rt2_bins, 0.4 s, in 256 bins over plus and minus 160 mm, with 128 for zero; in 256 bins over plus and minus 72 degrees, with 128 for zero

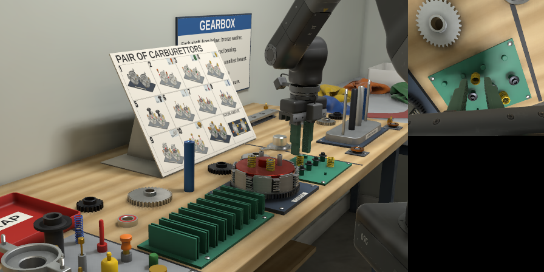R 164 -468 42, 0 0 -100, -87 -49 0, 27. Base. Camera 544 720 394, -12 -96 -26, -99 12 1

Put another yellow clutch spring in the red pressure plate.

0 129 128 114 128 128 128 193 128 128 128
